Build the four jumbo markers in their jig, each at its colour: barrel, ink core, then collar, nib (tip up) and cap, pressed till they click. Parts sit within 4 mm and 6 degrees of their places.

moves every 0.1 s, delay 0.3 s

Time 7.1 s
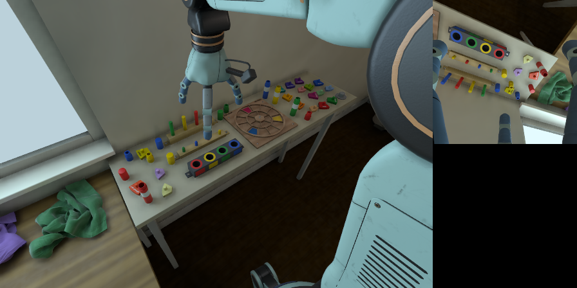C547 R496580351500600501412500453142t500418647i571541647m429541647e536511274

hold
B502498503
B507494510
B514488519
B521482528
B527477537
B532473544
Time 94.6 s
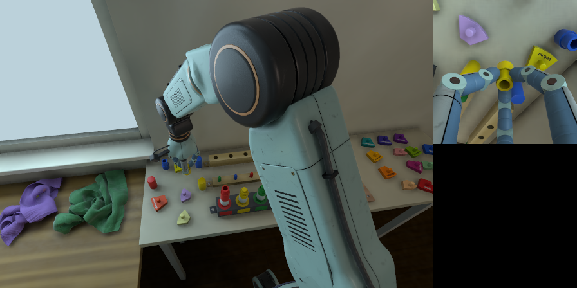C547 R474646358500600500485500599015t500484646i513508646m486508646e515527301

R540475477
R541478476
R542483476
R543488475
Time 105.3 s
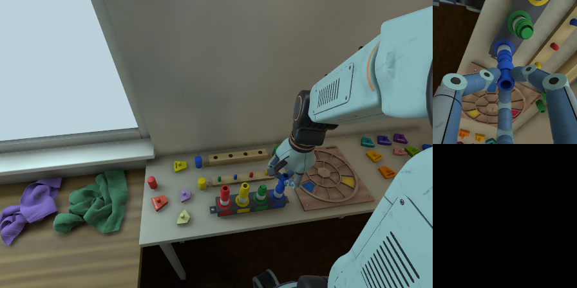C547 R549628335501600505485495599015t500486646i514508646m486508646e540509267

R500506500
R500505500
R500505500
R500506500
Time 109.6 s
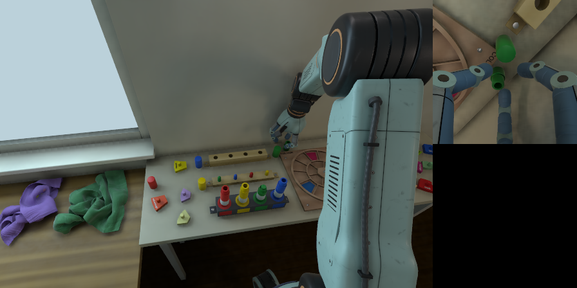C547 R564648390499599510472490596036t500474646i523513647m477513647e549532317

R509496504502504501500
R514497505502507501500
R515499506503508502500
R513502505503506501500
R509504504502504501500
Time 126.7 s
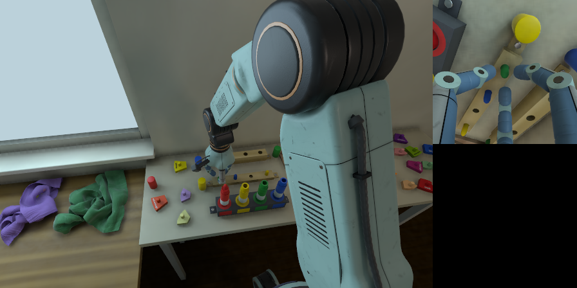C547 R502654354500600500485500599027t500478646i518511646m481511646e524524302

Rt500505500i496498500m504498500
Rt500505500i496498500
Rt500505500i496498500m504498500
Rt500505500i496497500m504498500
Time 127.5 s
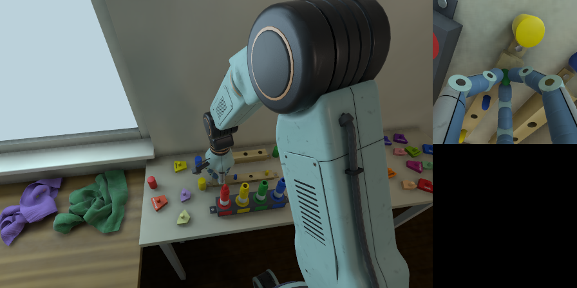C547 R502656354500600500485500599009t500489647i511507647m488507647e523526304

R501482499t500511494i487492492m513492492
R505471497m512493493
R511464494t500510495i488493493
R518463489
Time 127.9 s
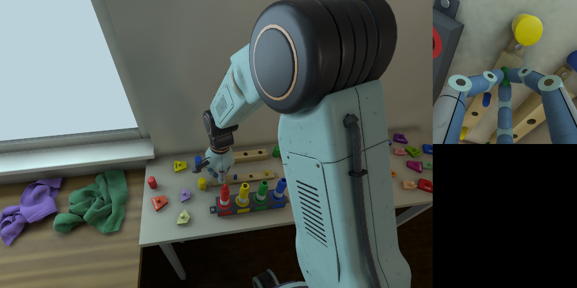C547 R502654354500600500485500599007t500490646i510506646m489506646e524525303

R525465485
R530468481
R532472480
R534476479
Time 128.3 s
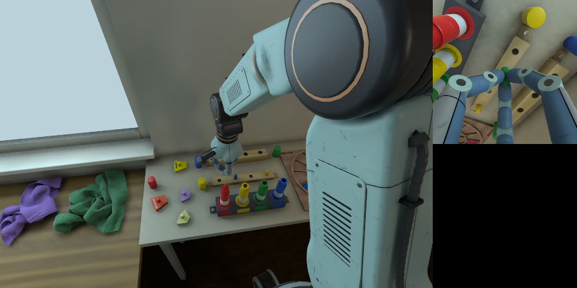C547 R508638350500600500485500599007t500490646i510506646m489506646e530518292

R535479479
R533483480
R529488482
R521496487
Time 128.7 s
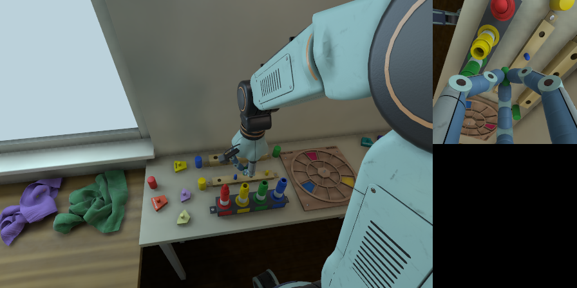C547 R523626341499600501485499599007t500490646i510506646m489506646e537511276

R513503492
R506503497
hold
hold
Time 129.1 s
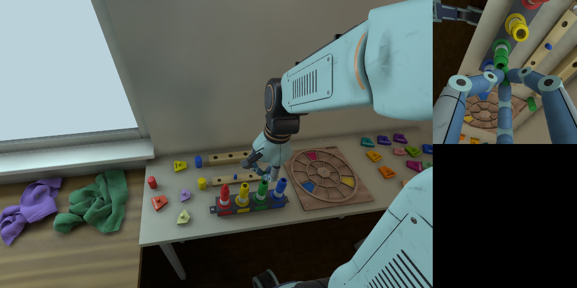C547 R534623335499600500485500599007t500490646i510506646m489506646e540509265

hold
R500502500501501500500
R500504498502501500500
R500504498502500500500m512494493
R499505499
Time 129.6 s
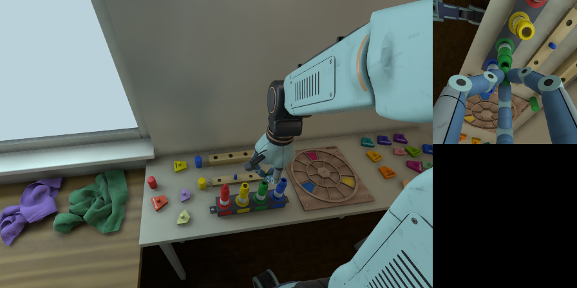C547 R535623334500600500485500599007t500490646i510506646m489506646e540508264

R500506500
R500505500
R500505500
R500505500
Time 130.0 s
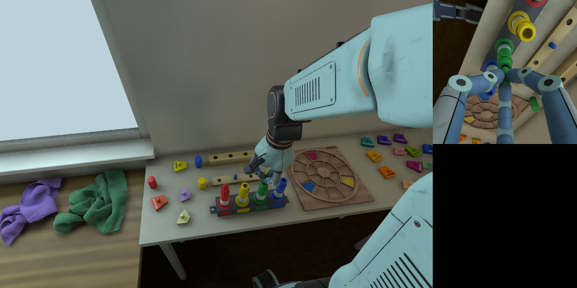C547 R535625333500600503486497599007t500490646i510506646m489506646e540508264

R500505500
R500505500
R500505500
R500506500
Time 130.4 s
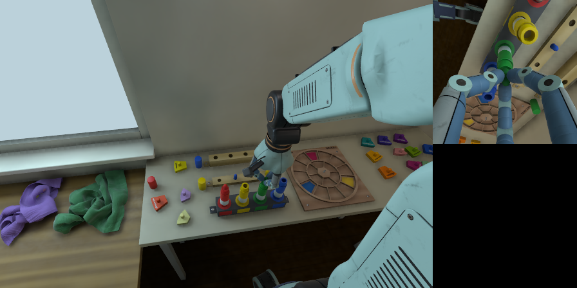C547 R535627333500600502486498599007t500490646i510506646m489506646e540509266

R500506500
R500506499
R500506499
R500500500
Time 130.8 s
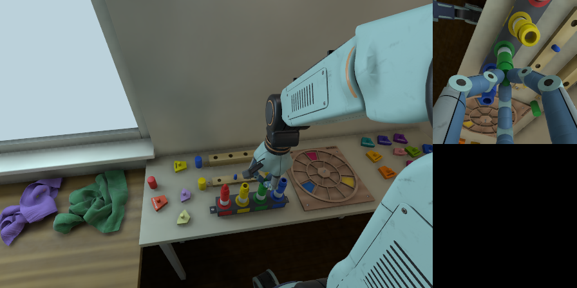C547 R535629334500600503486497599006t500490646i510506646m489506645e540509267

hold
hold
hold
hold
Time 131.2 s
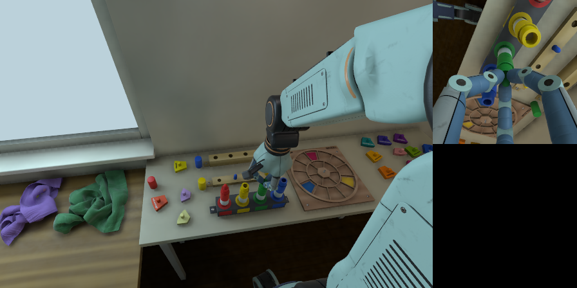C547 R535629333500600503486497599006t500490646i510506646m489506645e540509267

hold
R500500500t500505497i493495496m507497497
Rt500501500i499500500m501500500
R500499500t500498500i502501500m498501500
R500497500t500496500i503502500m497502500
R500489500t500490500i507504500m493504500
R501482503t500491500i507504500m493504500
R506482515m496502501
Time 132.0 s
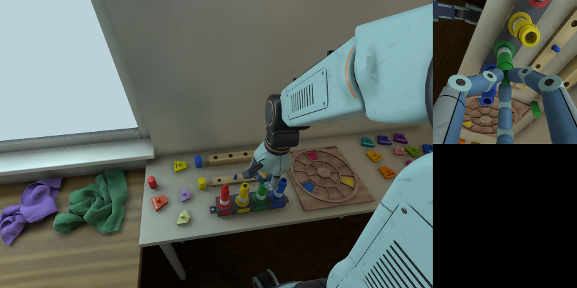C547 R535629333500600502486498599009t500489646i511507646m488507646e540509267

R511488529
R514506537499500500500
R515522539
R514533537499500500500
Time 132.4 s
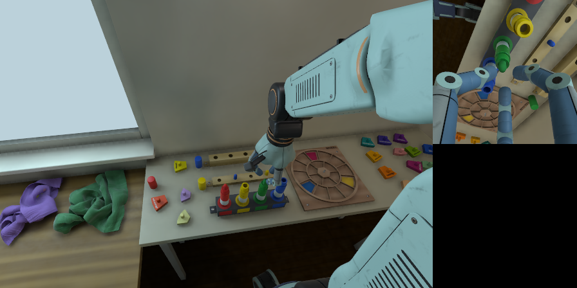C547 R536623336500600503486497599026t500480646i518511646m481511646e540509265

R512537531
R509538523
R506537517500500499500
R503529509
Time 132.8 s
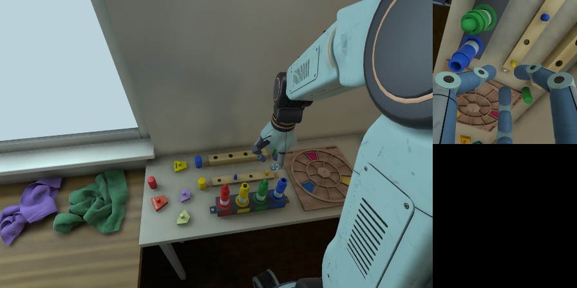C547 R542631352500600500486500599027t500479646i519511646m481511647e540513284

R501521503
R501511501
hold
hold
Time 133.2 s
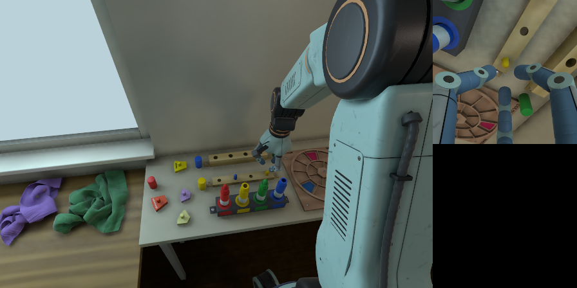C548 R545646360500600499485501599027t500479646i519511646m481511647e540520300

hold
R500504499
R500508500
R500511500
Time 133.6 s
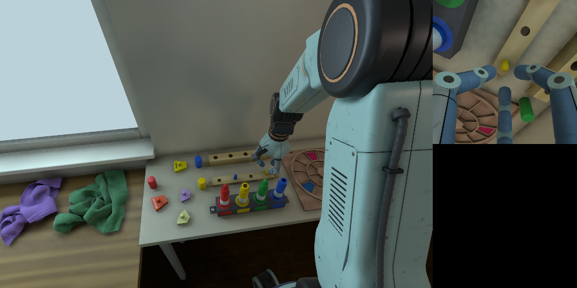C547 R545649361500600500485500599027t500479646i519511646m481511647e540521302

R500513500
R500512500
R500510500t500504500i497498500m504498500
R500507500
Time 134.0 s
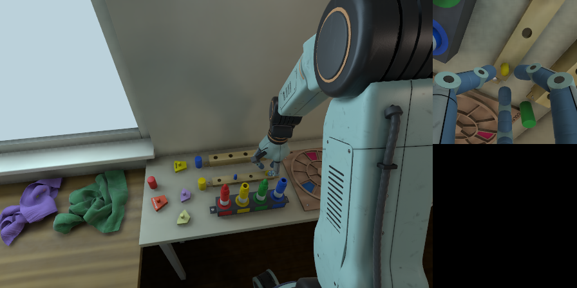C547 R545652360500600500485500599027t500479646i519511646m481511647e540523304

R500504500t500504500m504498500
Rt500504500i497498500m504497500
Rt500504500i497498500m504497500
Rt500504500i497498500m504497500
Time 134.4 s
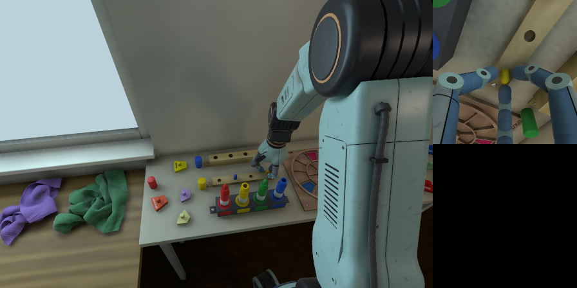C547 R545656360500600500485500599021t500482646i516510646m484509647e540525307

Rt500504501i497498501m505498500
Rt500504501i497498501m505498500
Ri496497500m503499500
R500499500t500503498i496498498m504498498
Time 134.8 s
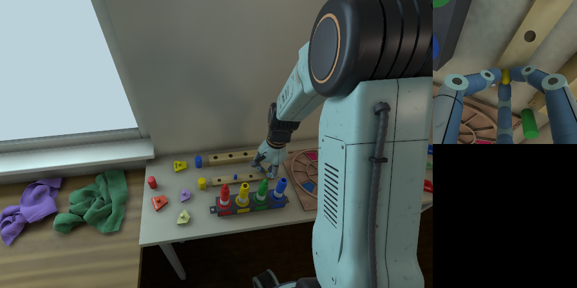C547 R545656360500600500485500599012t500487646i513508646m489506647e540525308

R500492500t500507495i491495494m509495494
R500482499t500508495i490494493m511494493
R497470496
R493462492
